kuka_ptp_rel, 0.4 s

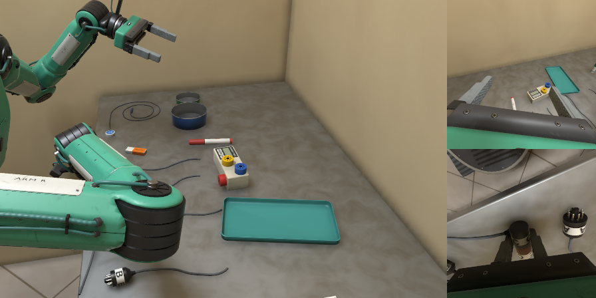R joints 79 3 -106 121 -120 91 -52, 351 67 15, 26 -3 -96, 12 99 1, 31. L joints -8 55 37 139 -112 63 4, 487 392 313, 90 -30 -33, -36 -92 -14, 110. Torso joints 616. Camera 523 -702 681, 10 84 -54, 99 -11 0

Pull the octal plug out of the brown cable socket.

R: PTP_REL {A1 2.57, A2 -0.22, A3 3.56, A4 1.65, A5 4.14, A6 2.19, A7 0.23}
R: GRIP(0.0)
L: PTP_REL {A1 1.46, A2 2.05, A3 -1.49, A4 -0.73, A5 3.44, A6 1.92, A7 4.07}
L: GRIP(76.0)
